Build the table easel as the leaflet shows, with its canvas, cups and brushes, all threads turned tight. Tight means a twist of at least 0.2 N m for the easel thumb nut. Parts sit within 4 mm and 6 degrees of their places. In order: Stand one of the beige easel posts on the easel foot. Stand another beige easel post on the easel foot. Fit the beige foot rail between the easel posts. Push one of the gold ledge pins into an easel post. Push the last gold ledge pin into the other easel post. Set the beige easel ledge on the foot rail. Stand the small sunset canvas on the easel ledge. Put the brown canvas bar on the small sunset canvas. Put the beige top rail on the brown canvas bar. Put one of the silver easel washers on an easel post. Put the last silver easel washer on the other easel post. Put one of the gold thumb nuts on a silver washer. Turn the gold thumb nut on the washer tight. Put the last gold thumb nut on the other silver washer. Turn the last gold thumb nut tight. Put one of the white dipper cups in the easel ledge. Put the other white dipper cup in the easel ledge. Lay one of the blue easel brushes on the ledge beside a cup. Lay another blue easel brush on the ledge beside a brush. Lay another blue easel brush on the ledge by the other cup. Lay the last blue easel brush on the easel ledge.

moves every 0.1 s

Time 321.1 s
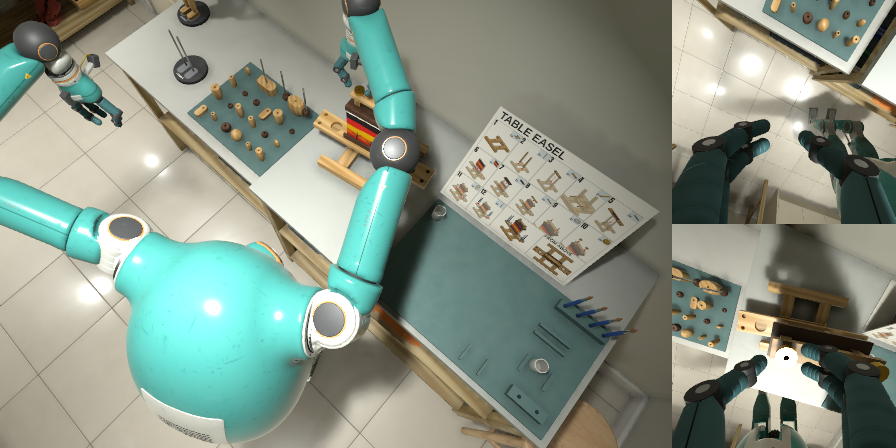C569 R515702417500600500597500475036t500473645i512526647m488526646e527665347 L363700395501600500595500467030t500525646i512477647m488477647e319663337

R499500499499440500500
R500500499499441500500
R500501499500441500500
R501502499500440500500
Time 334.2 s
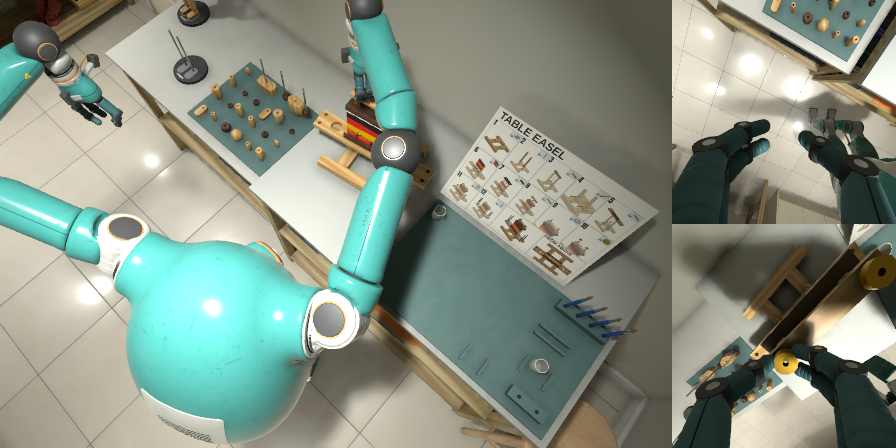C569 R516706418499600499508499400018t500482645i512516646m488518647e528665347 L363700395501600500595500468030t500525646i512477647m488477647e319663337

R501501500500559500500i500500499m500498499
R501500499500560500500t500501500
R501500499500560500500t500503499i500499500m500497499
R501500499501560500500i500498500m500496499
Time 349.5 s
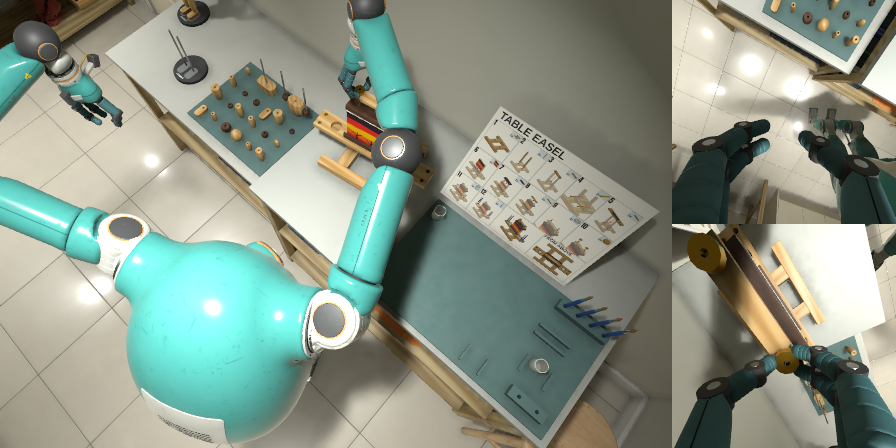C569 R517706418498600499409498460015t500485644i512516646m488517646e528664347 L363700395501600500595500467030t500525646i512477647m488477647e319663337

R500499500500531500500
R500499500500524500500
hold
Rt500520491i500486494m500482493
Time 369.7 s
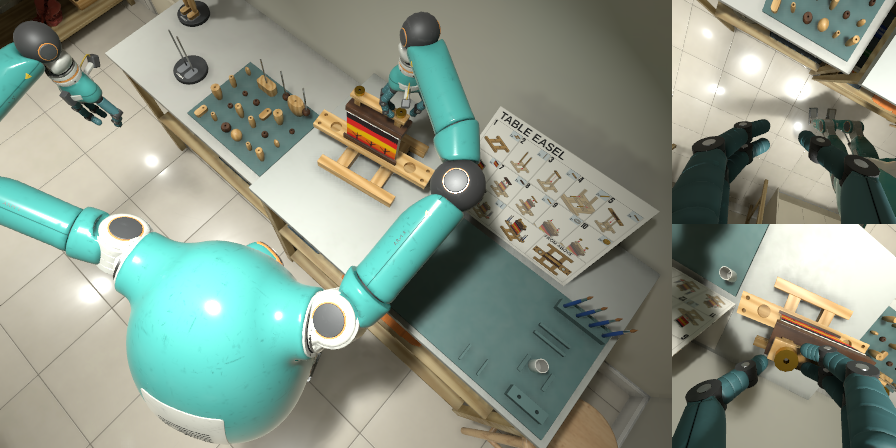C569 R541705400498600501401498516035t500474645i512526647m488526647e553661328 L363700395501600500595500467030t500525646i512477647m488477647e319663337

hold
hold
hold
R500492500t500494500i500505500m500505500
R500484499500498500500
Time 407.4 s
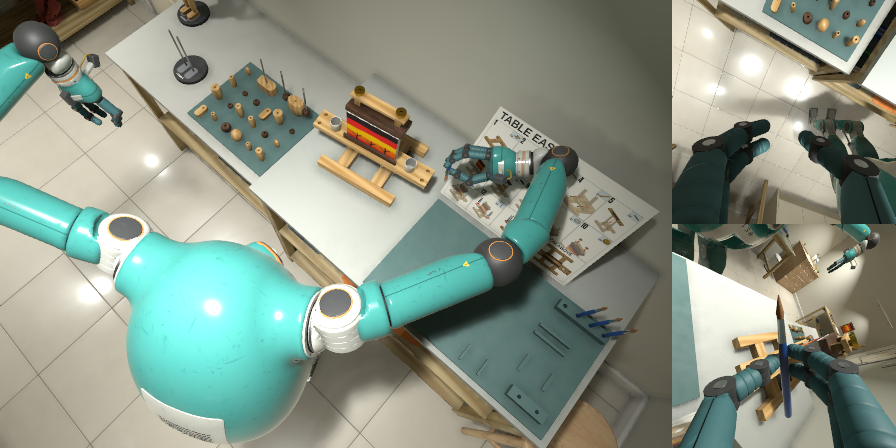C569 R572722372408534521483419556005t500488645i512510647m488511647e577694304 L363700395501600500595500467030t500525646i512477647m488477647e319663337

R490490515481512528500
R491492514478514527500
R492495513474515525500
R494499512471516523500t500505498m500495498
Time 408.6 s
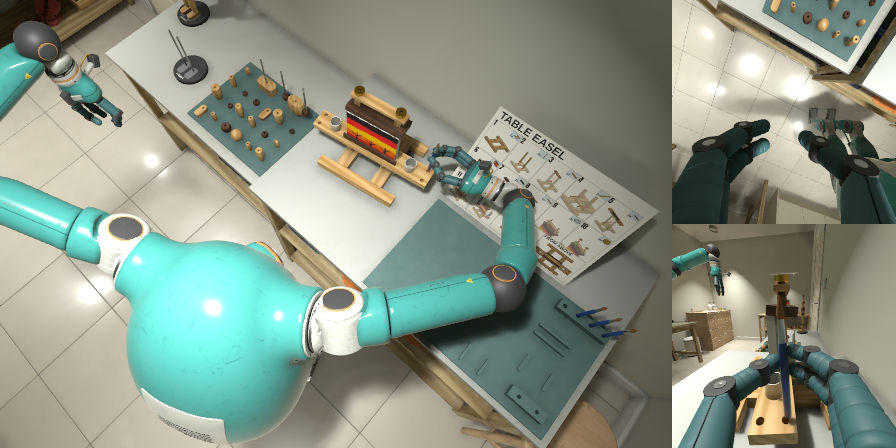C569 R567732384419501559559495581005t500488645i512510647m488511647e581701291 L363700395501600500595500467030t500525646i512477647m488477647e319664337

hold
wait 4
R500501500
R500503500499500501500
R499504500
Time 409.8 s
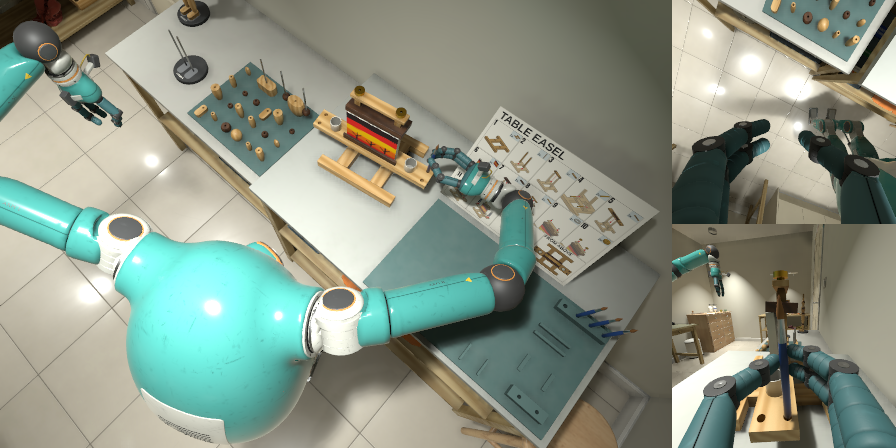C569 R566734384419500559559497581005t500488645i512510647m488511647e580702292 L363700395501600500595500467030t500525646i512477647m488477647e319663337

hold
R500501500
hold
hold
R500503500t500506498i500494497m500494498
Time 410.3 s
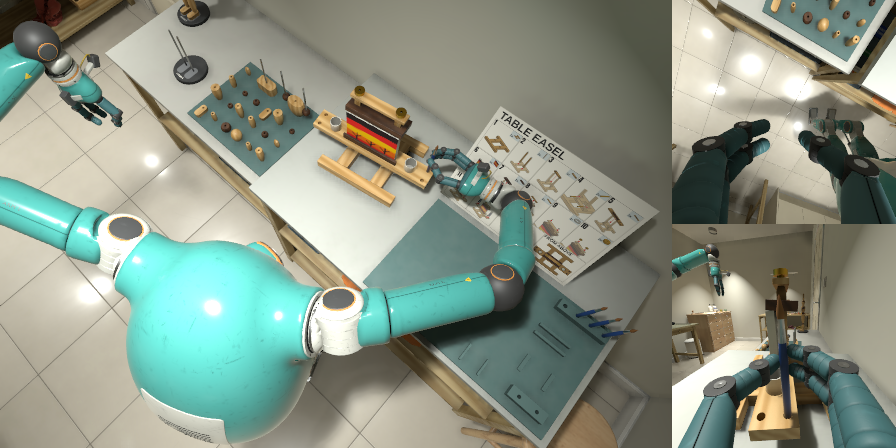C569 R566735383419500559559497581005t500488645i512510647m488511646e580702292 L363700395501600500595500467030t500525646i512477647m488477647e319663337

R500506500501500500500t500510496i500491496m500492496
R500506500m500491496
R501504500
R500503500m500492497
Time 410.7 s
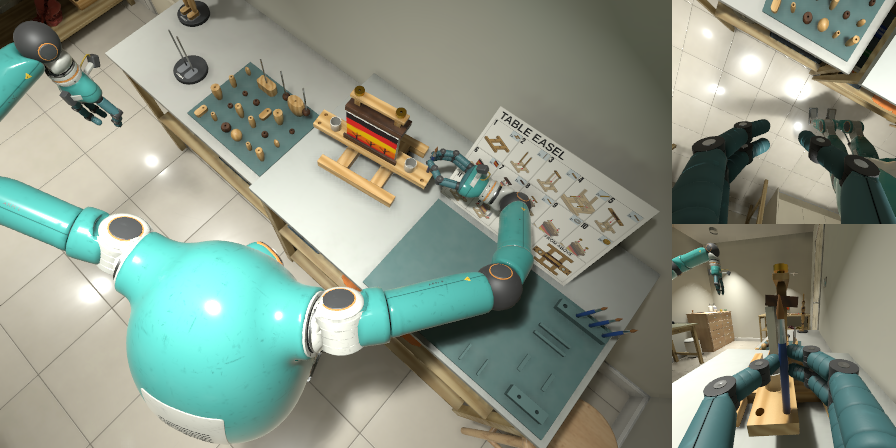C569 R566737383419500559559496581005t500488645i512510647m488510646e580704293 L363700395501600500595500467030t500525646i512477647m488477647e319663337

R500503500
hold
hold
hold
Rt500505498i500495498m500496498
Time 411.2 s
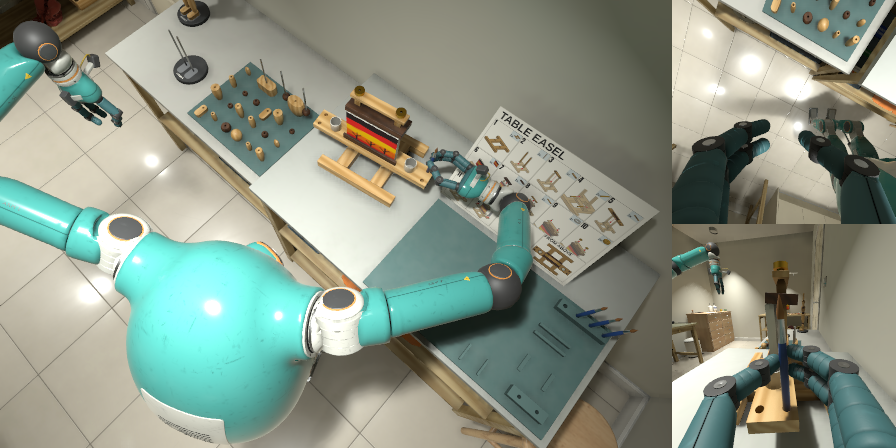C569 R566738383419500559558496581005t500488645i512510647m488510646e580704293 L363700395501600500595500467030t500525646i512477647m488477647e319663337

Rt500499500i500499500m500499500
Rt500498500i500502500m500502500
Rt500497500i500503500m500503500
Rt500497500i500504500m500504500
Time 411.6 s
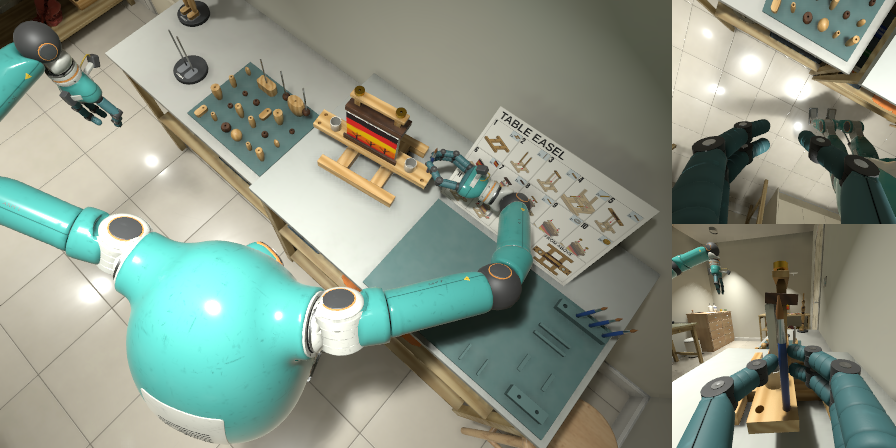C569 R566738383419500559558496581009t500486646i512511647m488512646e580704293 L363700395501600500595500467030t500525646i512477647m488477647e319663337

Rt500495500i500507500m500506500
Rt500496500
hold
hold
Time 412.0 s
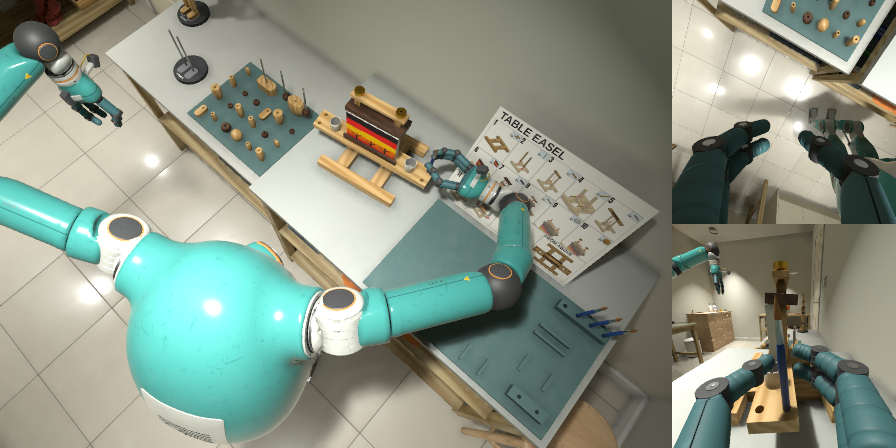C569 R566738383419500559558496581019t500481646i512517647m488517646e580704293 L363700395501600500595500467030t500525646i512477647m488477647e319663337

hold
hold
hold
L511503500500500499500
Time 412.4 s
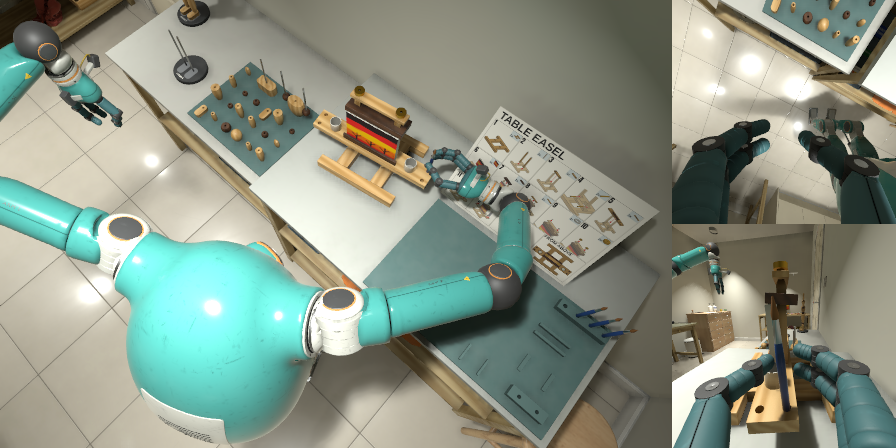C569 R566738383419500559558496581020t500481646i512518647m488518646e580704293 L363700395501600500595499468030t500524646i512477647m488477647e319663337

L523507499501500498500
L536512499502500498500
L545514499503499497500
L551515499504499496500
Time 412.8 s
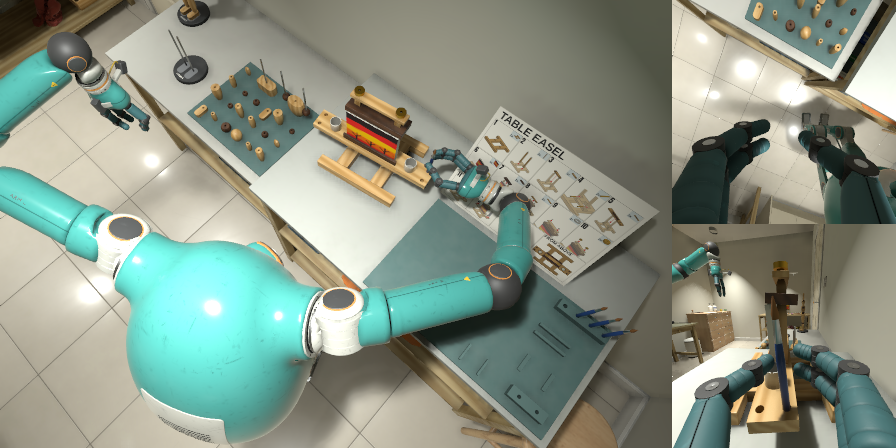C569 R566738383419500559559496581020t500481646i512518647m488518646e580704293 L377705394504600503595498468030t500524646i512477647m488477647e320668346

L553514499504499495500
L553514499505500495500
L553514499506500496500e523522542
L553514498506499496500
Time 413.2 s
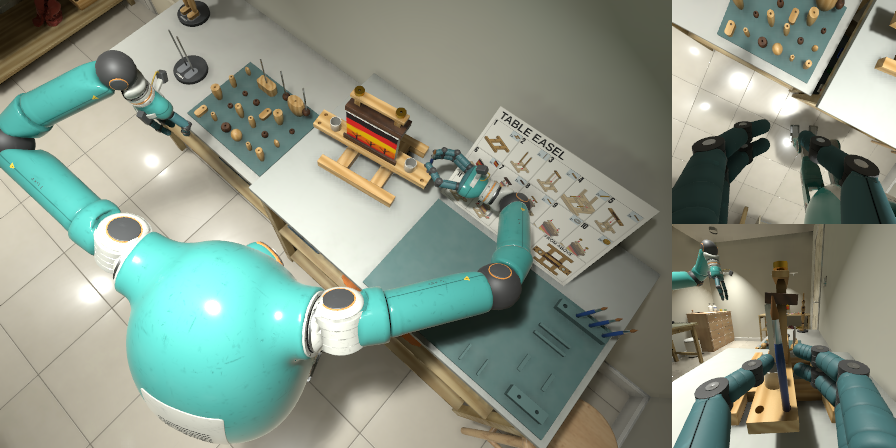C569 R566738384419500559558496581020t500481646i512518647m488518646e580704293 L400711394510599510595494468030t500524646i512477647m488477647e328679365

R500500500 L553513498506499496500
L553513499506499497500
L553513499506500497500
L553514499506500498500
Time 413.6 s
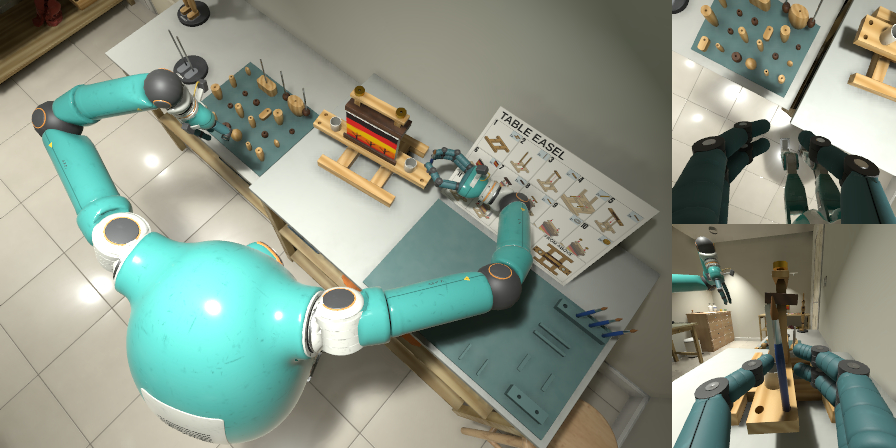C569 R566738384419500559559496581020t500481646i512518647m488518646e580704293 L426717394514597520595493468030t500524646i512477647m488477647e345687382

L553514498506500498500e548504526
L554514498506500498500e548498521
L553514499505500499500e550500518
L552515500504500499500
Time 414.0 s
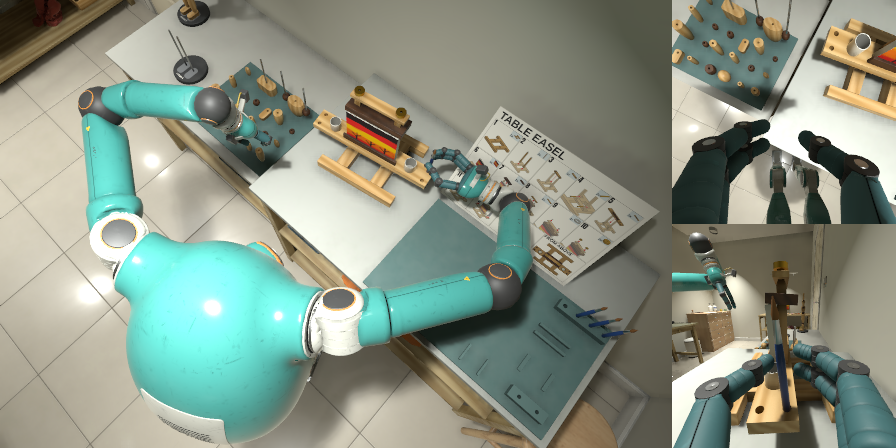C569 R566738383419500559558496581020t500481646i512518647m488518646e580704293 L449724393515595528595495468030t500525646i512477647m488477647e367688392

L553515500505500499500
L553515499505500500500
L552515499504500500500
L552515500503500500500
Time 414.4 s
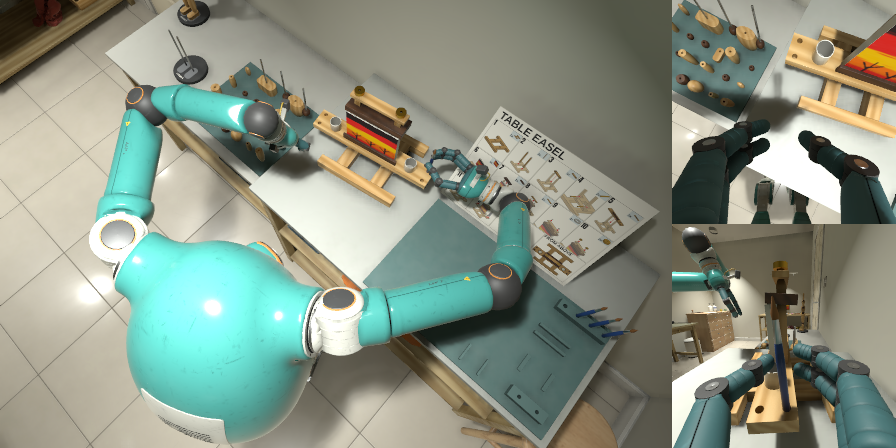C569 R566738384419500559559496581020t500481646i512518647m488518646e580704293 L472730393514593533595497468030t500524646i512477647m488477647e391691396

L553515500503500500500
L553515500503501500500
L552516501503501500500
L550515502503501500500
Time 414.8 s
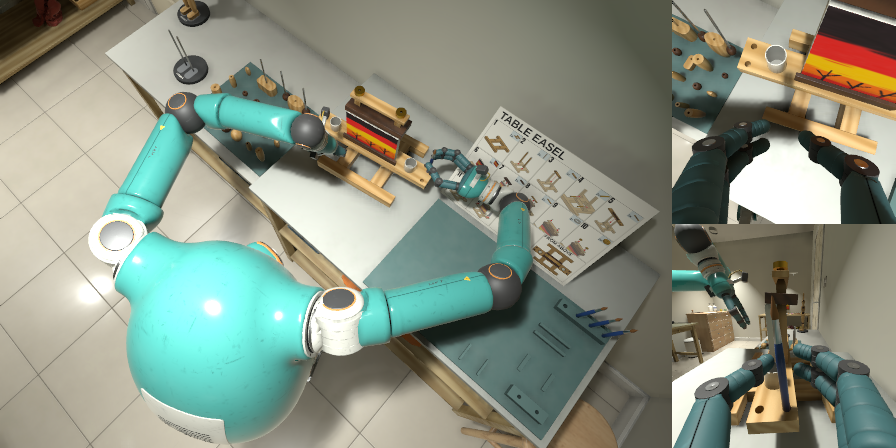C569 R566738384419500559559496581020t500481646i512518647m488518646e580704293 L492736394513592537595499468030t500525646i512477647m488477647e413693392

L548514503503500500500
L538511504503500499500
L528508505
L517504509
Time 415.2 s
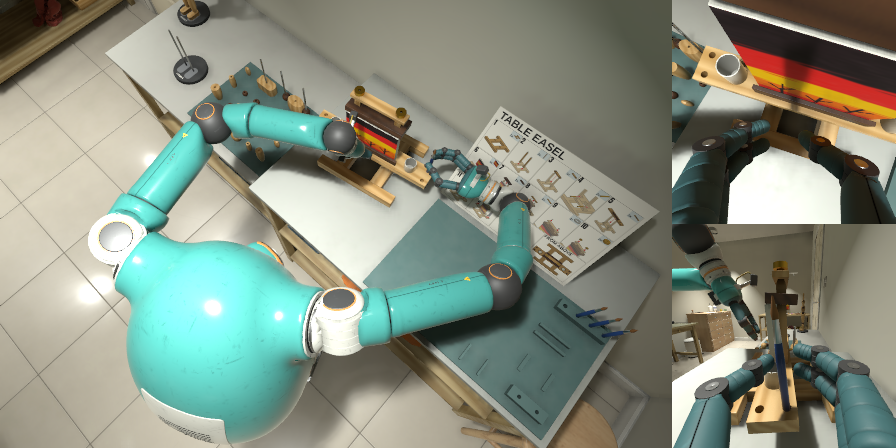C569 R566738383419500559559496581020t500481646i512518647m488518646e580704293 L510741396513591540595500468030t500525646i512477647m488477647e428695386

L511501511
L505500508
L502500502
hold
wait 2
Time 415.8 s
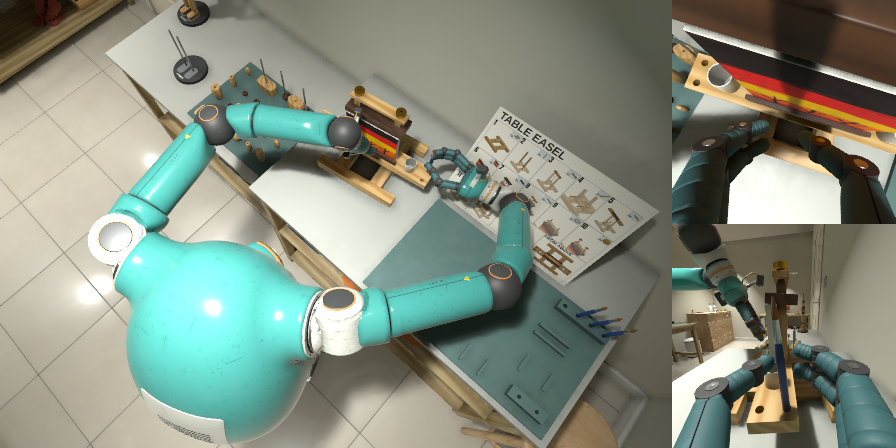C569 R566738383419500559558496581020t500481646i512518647m488518646e580704293 L512741398514591540595500468030t500525646i512477647m488477647e430695385

hold
hold
L503500506
L507500511
L507500510
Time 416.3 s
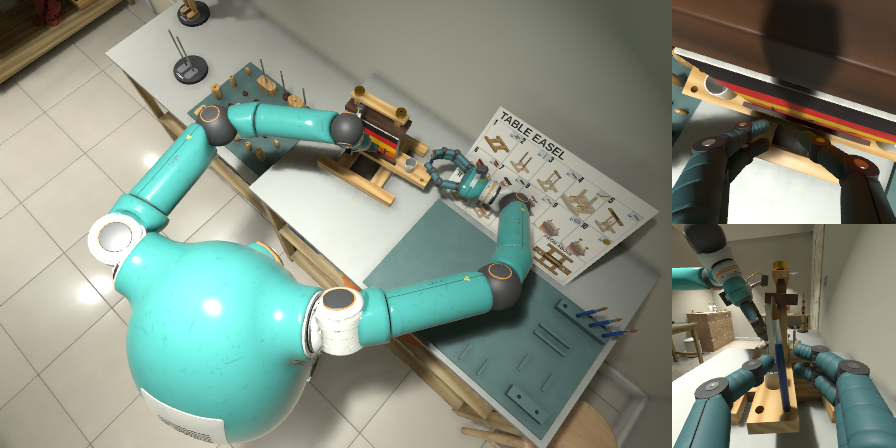C569 R566738384419500559558496581020t500481646i512518647m488518646e580704293 L514741401514591540595500468030t500525646i512477647m488477647e431695384

L505500507
L503500505
L503501503
L502501502
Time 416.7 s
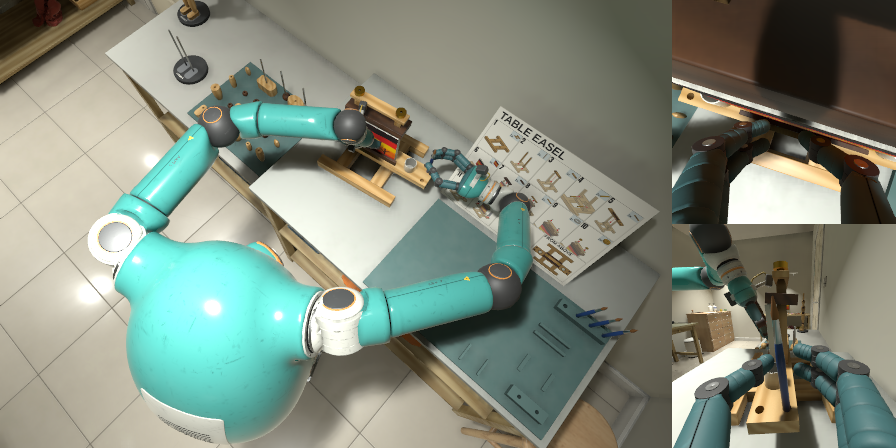C569 R566738384419500559558496581020t500481646i512518647m488518646e580704293 L515742403514591540595500468030t500524646i512477647m488477647e433694384

L502500502
L501499503
L501500502
L501500502
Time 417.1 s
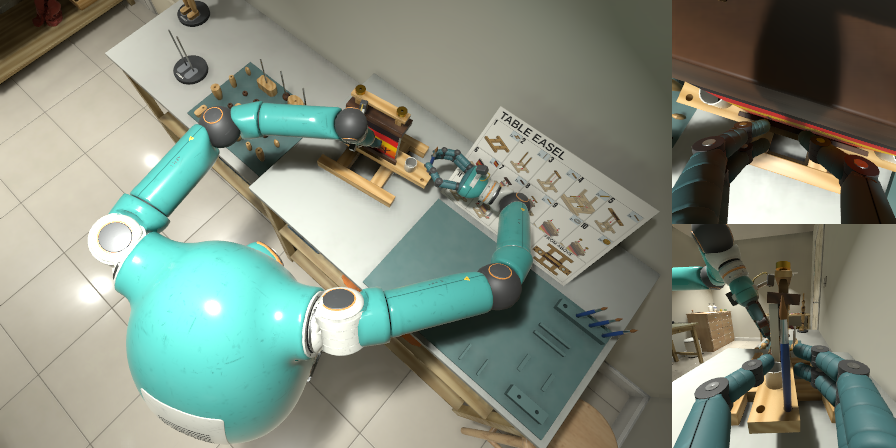C569 R566738383419500559558496581020t500481646i512518647m488518646e580704293 L516742404514591540595500468030t500524646i512477647m488477647e433694383

hold
hold
L499500500
L499500499
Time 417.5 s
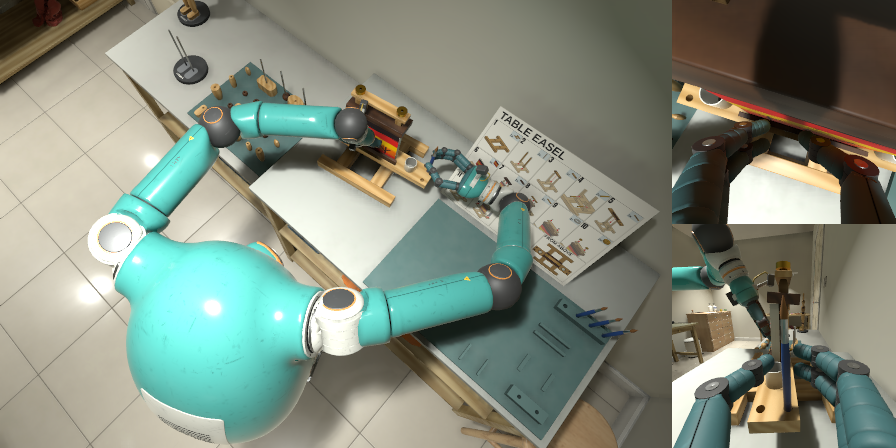C569 R566738383419500559558496581020t500481646i512518647m488518646e580704293 L516741404514591540595500467030t500524646i512477647m488477647e433694383

L499501498
L498501497
L497500496t500500499
L496498494
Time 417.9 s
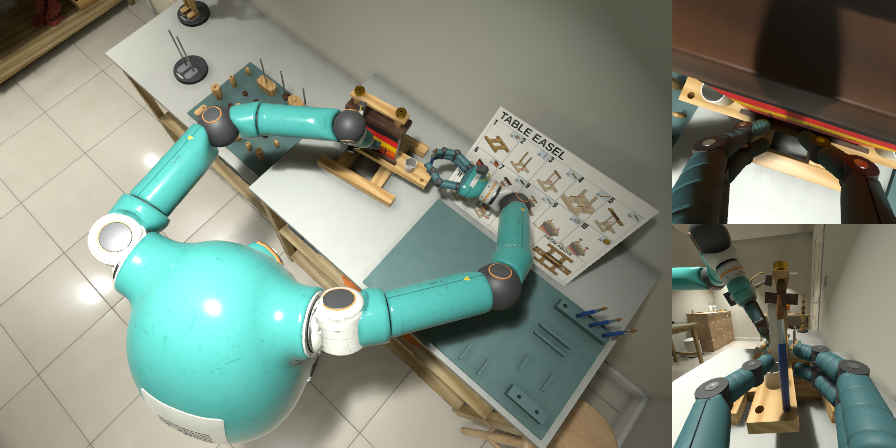C569 R566738384419500559558496581020t500481646i512518647m488518646e580704293 L515741402514591540595500468030t500524645i512477647m488477647e432694384

L496495493
L497486496t500500501
L500476499t500500501
L501469501
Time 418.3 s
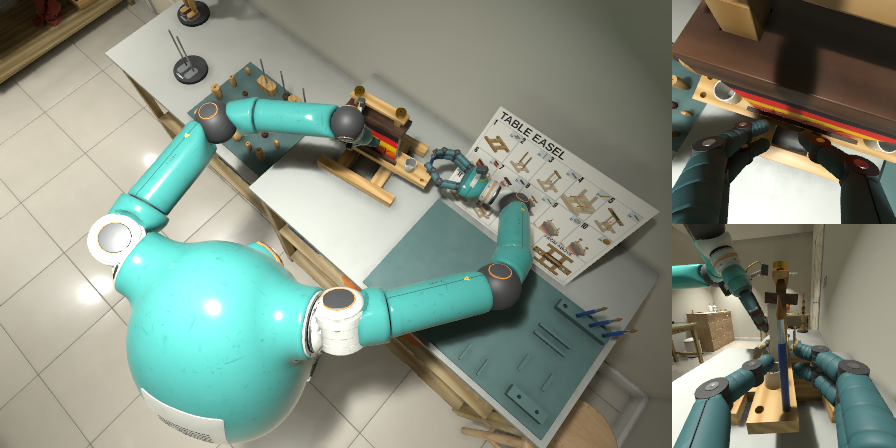C569 R566738384419500559558496581020t500481646i512518647m488518646e580704293 L514736401514591540595499468030t500524646i512477647m488477647e432691384

L501464502
L501462502
L501462502
L501464501
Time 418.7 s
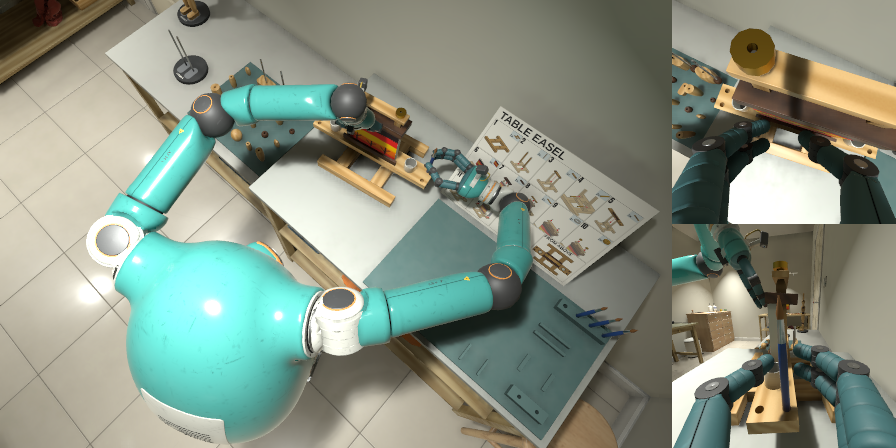C569 R566738384419500559558496581020t500481646i512518647m488518646e580704293 L514718402514591540595499468030t500524646i512477647m488477647e433682382

L501468502
L503477503
L504487505
L505495507501500501500
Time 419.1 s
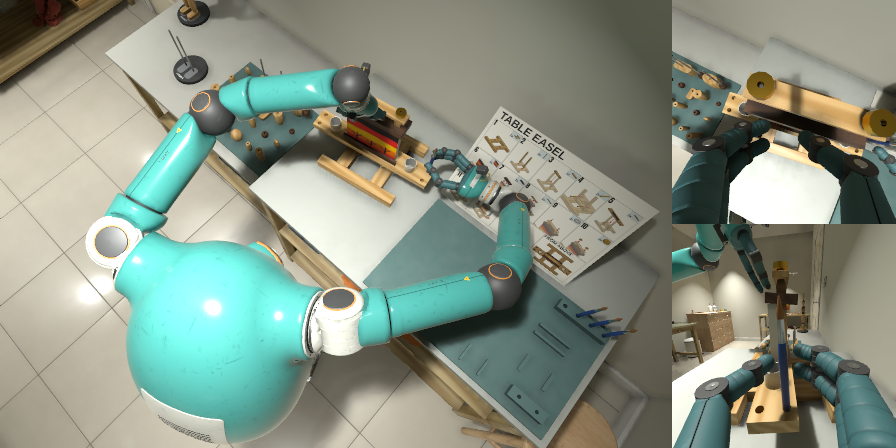C569 R566738383419500559558496581020t500481646i512518647m488518646e580704293 L516709403514591540595500467030t500524646i512477647m488477647e435676380

L505498508
L504500506
L503500505
L503500504
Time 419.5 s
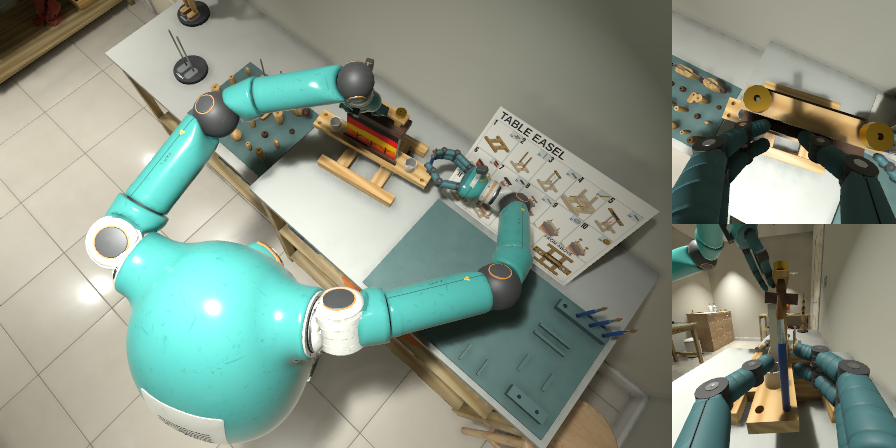C569 R566738384419500559558496581020t500481646i512518647m488518646e580704293 L517709406513591540595501467030t500524646i512477647m488477647e437675378

L503500503
L502500503
L502500503
hold
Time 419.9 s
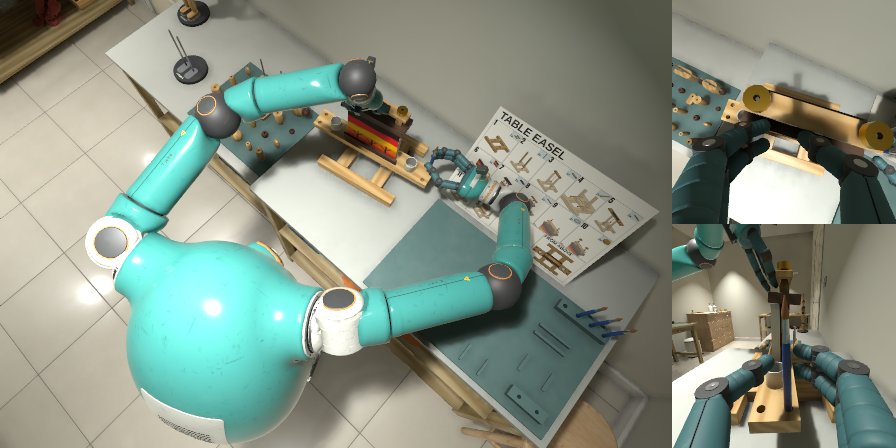C569 R566738383419500559558496581020t500481646i512518647m488518646e580704293 L518709407513591540594500467029t500524646i512477647m488477647e438675377

hold
Lt500501500
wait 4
Lt500502500
hold
hold
R501500501
R503500502499500500500
hold
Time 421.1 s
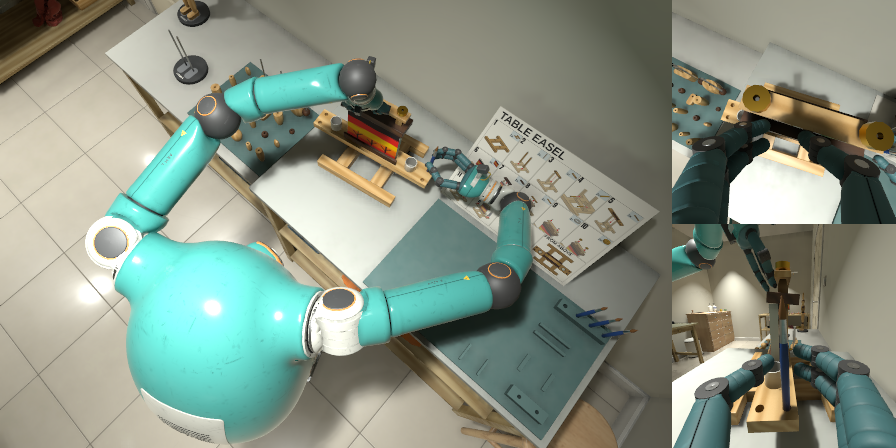C569 R567738384419500559559497581020t500481646i512518647m488518646e580704293 L518709407513591540594501467030t500524645i512477647m488477647e438675377

hold
hold
Rt500505500i500495500m500496501
hold
Rt500505500i500495500m500495500
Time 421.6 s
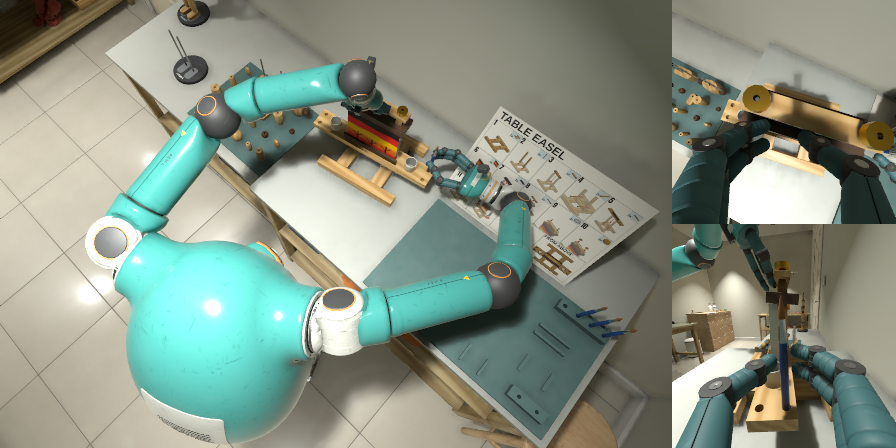C569 R567738384419500559559497581013t500485646i512515647m488515647e580704294 L518709407513591540594501467030t500524645i512477647m488477647e438675377

Rt500505500i500494500m500494500
Rt500505500i500494500m500494500
Rt500505500i500494500m500494500
Rt500502499i500498499m500498499 Lt500502501
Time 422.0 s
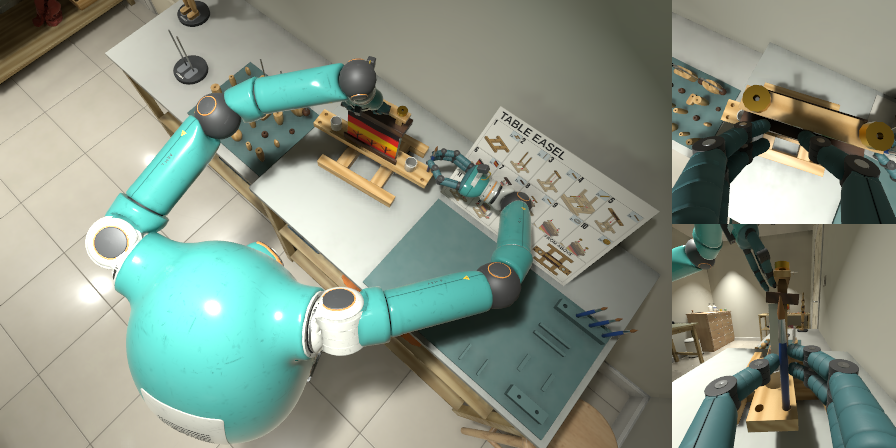C569 R567738384419500559559497581006t500487647i512511648m488511648e580704294 L518709407513591540594501467030t500524645i512477647m488477647e438675377

Rt500505497i500496498m500496498
Rt500507496i500496497m500496497
Rt500508497i500495498m500495498
hold
Rt500507498
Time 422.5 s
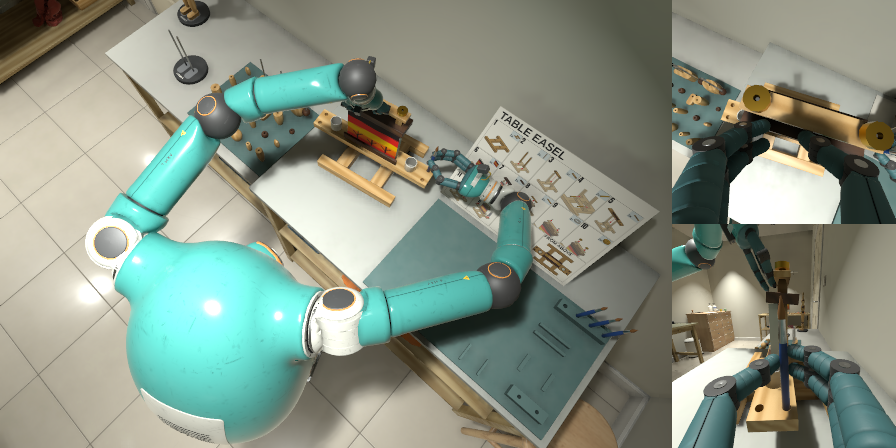C569 R567738384419500559559497581005t500488645i512511647m488511647e580704294 L518709407513591540594501467030t500524646i512477647m488477647e438675377

hold
hold
R500496500
R500493500
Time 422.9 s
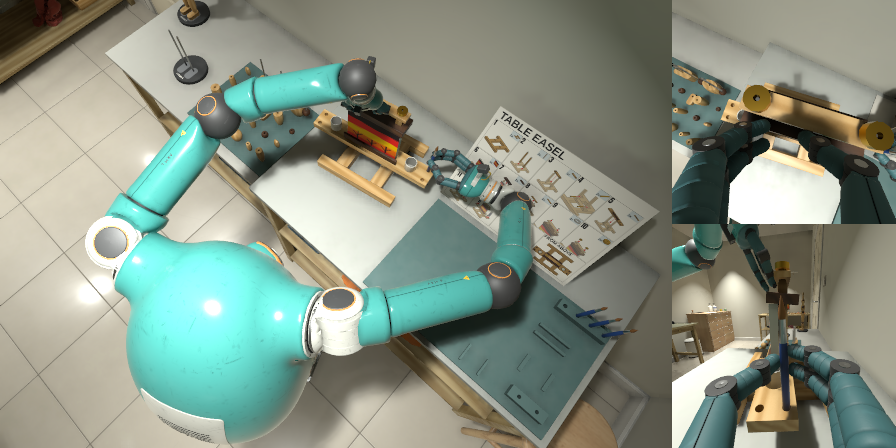C569 R567737384419500559558497581005t500488646i512511647m488511647e580704293 L518709407513591540594501467030t500524646i512477647m488477647e438675377

R500491500
R500492500
R501492501
R501493501499500499500e500491500
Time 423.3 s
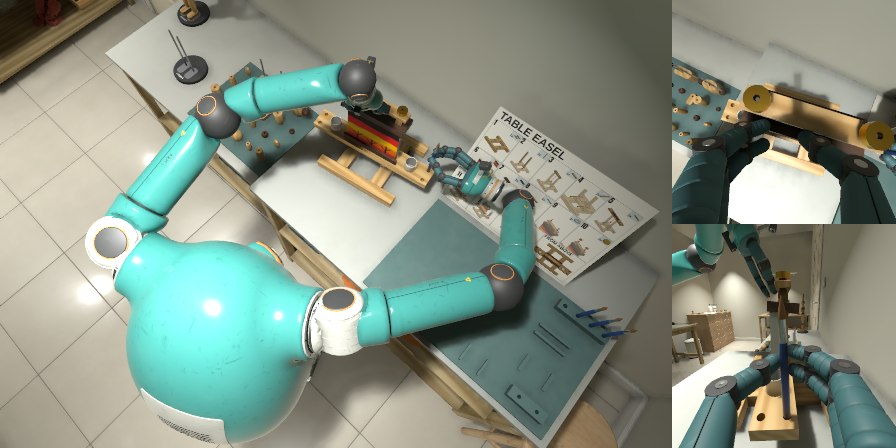C569 R567734384419500559559497581005t500488646i512511647m488511647e580702292 L518709407513591540594501467030t500524646i512477647m488477647e438675377

hold
hold
Lt500502500
hold
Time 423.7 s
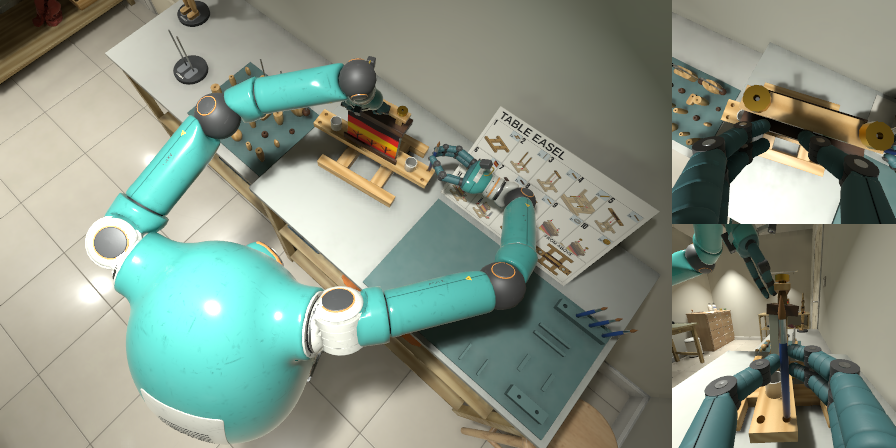C569 R567733384419502559559497581005t500488646i512511647m488511647e580700292 L518709407513591540594501467030t500524645i512477647m488477647e438675377

hold
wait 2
R500502500501500501500
R500503500501500502500
R500503500
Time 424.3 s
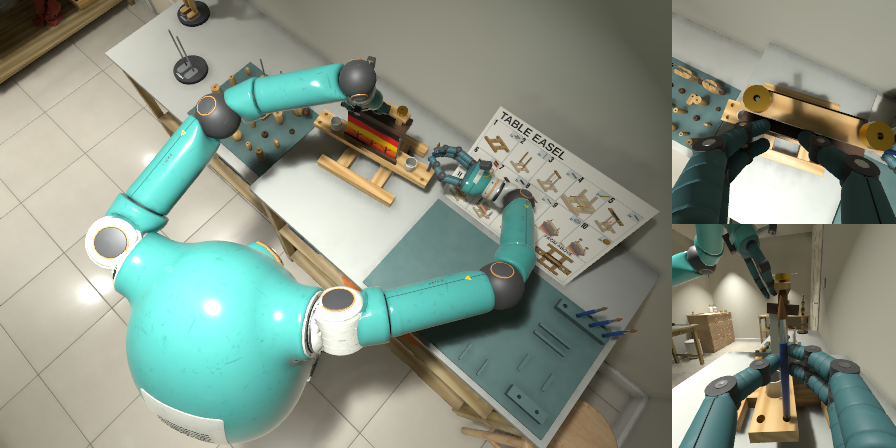C569 R567733384419500559559497581005t500488646i512511647m488511647e580701293 L518709407513591540594501467030t500524645i512477647m488477647e438675377

R500503501
R500503501
R500502500
R500502500
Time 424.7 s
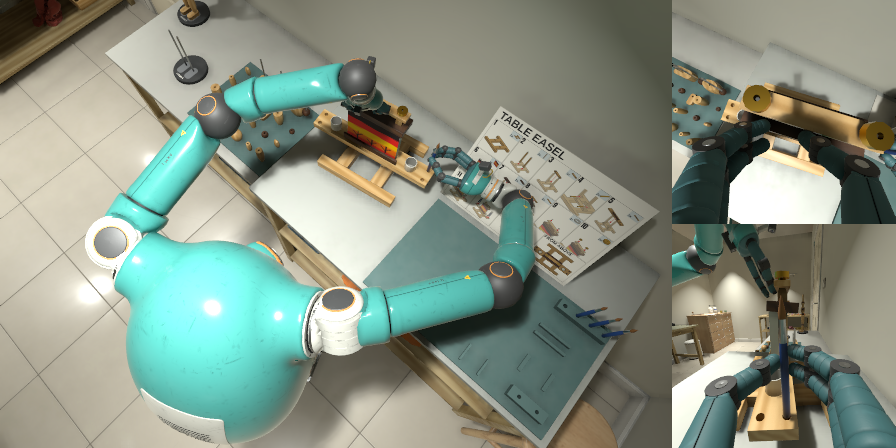C569 R567734384419500559559498581005t500488646i512511647m488511647e580702293 L518709407513591540594501467030t500524645i512477647m488477647e438675377

R500502500
R500502500
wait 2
Lt500502501
Rt500508497i500493498m500493498
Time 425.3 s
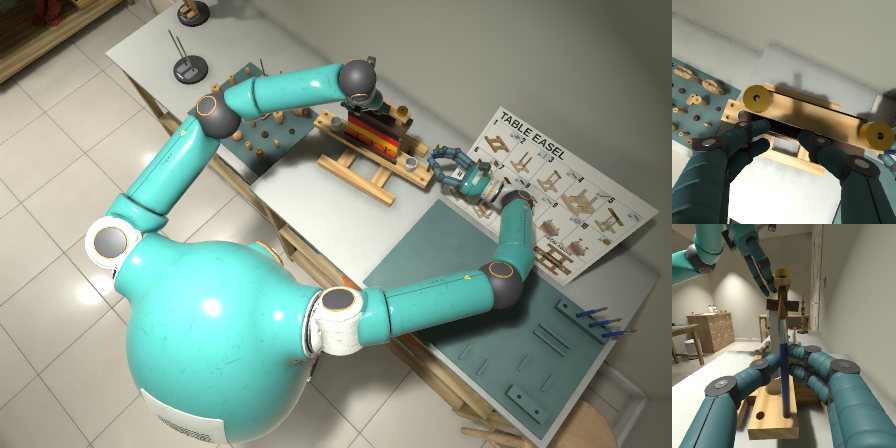C569 R567735384419500559559498581005t500488646i512511647m488511647e580702293 L518709407513591540594501467030t500524645i512477647m488477647e438675377

R500503500t500511495i500490496m500491496
R500506500501500500500t500512495m500490496
R501506501
R501504501
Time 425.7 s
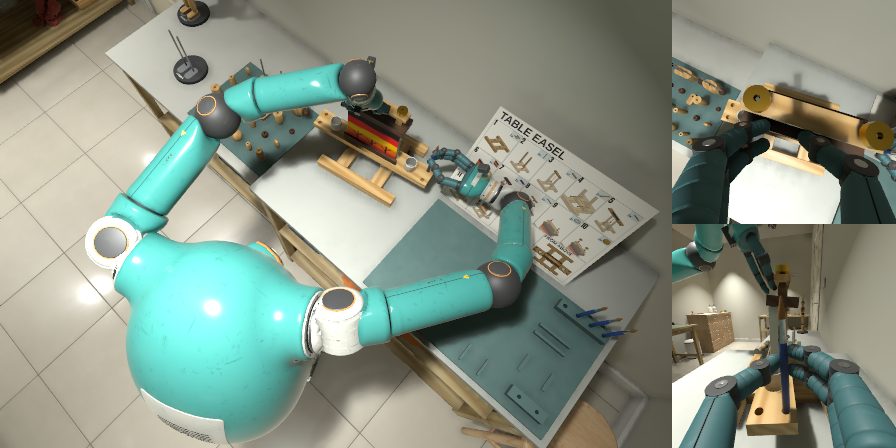C569 R567737384419499559559497581005t500489646i512510647m488511647e580704294 L518709407513591540594501467030t500524646i512477647m488477647e438675377

R500503500
R500503500
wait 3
Rt500506497i500495498m500495498
Rt500499500i500499500m500499500
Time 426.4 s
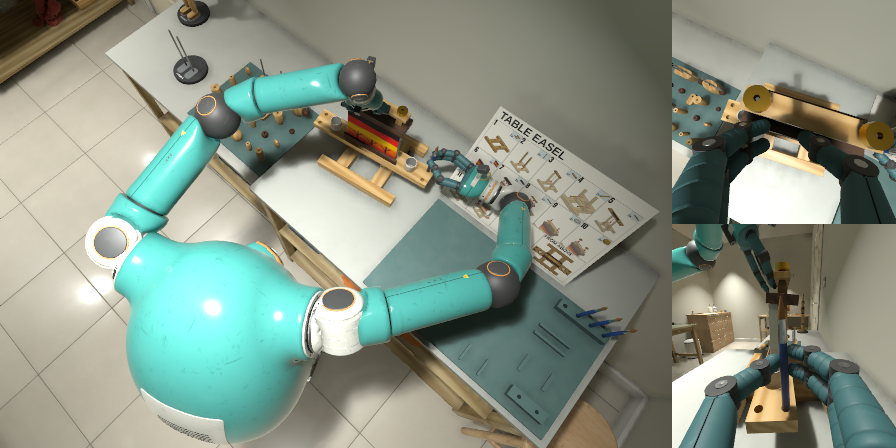C569 R567738384419499559559497581005t500488646i512510647m488511647e580704294 L518709407513591540594501467030t500524646i512477647m488477647e438675377

Rt500498500i500502500m500502500
Rt500498500i500503500m500503500
Rt500497500i500504500m500504500
Rt500494500i500506500m500506500
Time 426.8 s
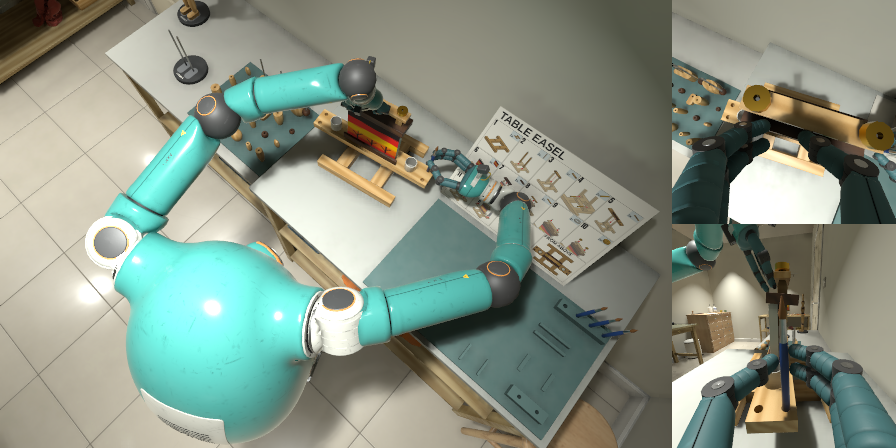C569 R567738384419499559559497581012t500485646i512514647m488514647e580704294 L518709407513591540594501467030t500524646i512477647m488477647e438675377

Rt500495500
hold
Lt500502500
hold
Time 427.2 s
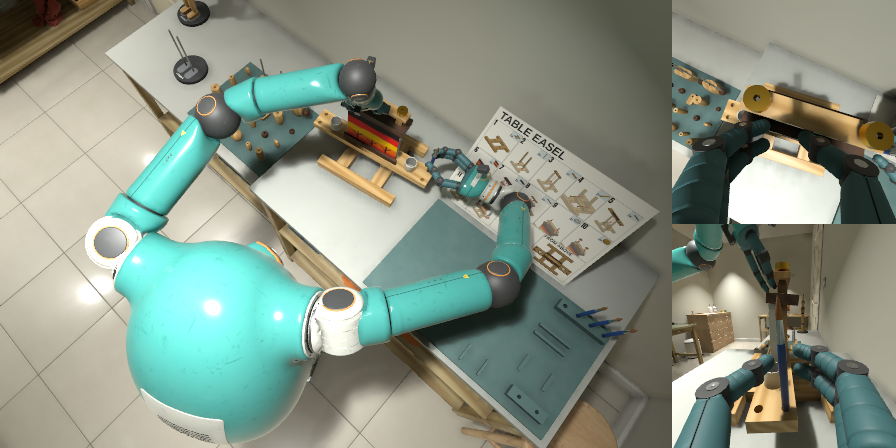C569 R567738384419499559559497581020t500481646i512518647m488518647e580704294 L518709407513591540594501467030t500524646i512477647m488477647e438675377

hold
hold
hold
hold
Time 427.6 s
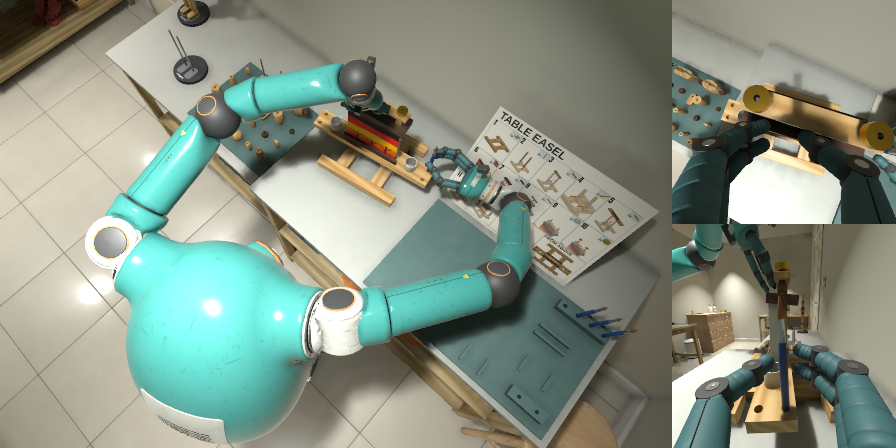C569 R567738384419499559559497581020t500481646i512518647m488518647e580704294 L518709407513591540594501467030t500524645i512477647m488477647e438675377

hold
hold
hold
hold
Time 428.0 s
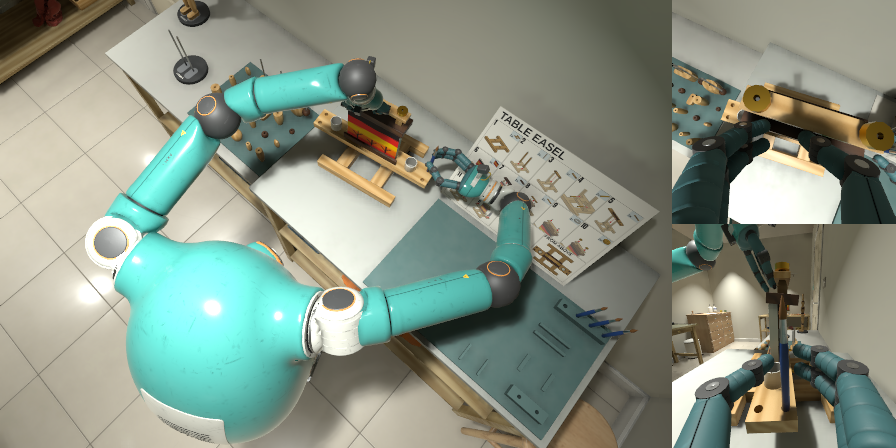C569 R567738384419499559559497581020t500481646i512518647m488518647e580704294 L518709407513591540594501467030t500524645i512477647m488477647e438675377

hold
hold
hold
hold
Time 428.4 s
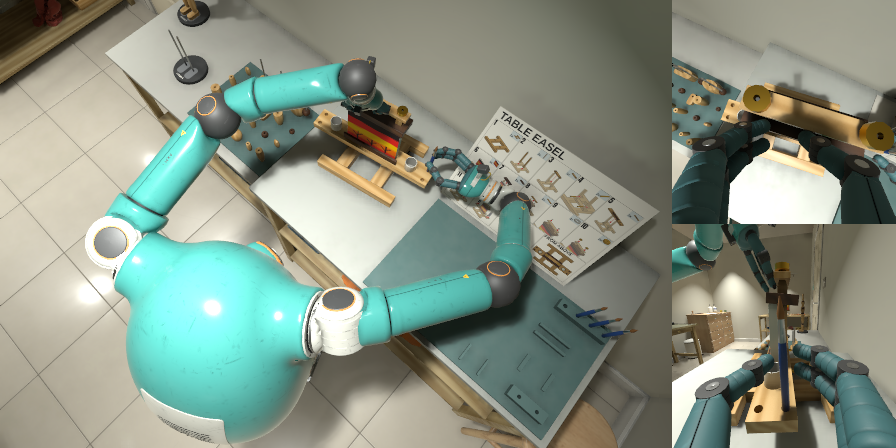C569 R567738384419499559559497581020t500481646i512518647m488518647e580704294 L518709407513591540594501467030t500524645i512477647m488477647e438675377

hold
hold
hold
hold
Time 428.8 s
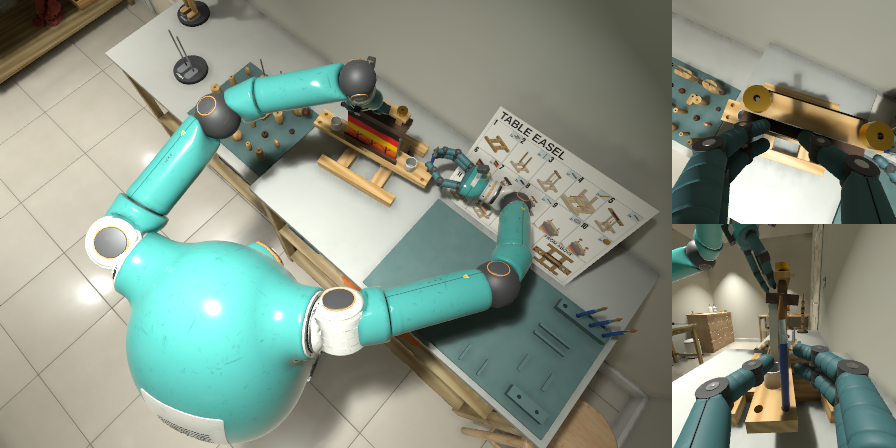C569 R567738384419499559559497581020t500481646i512518647m488518647e580704294 L518709407513591540594501467030t500524645i512477647m488477647e438675377

hold
hold
hold
Lt500502501
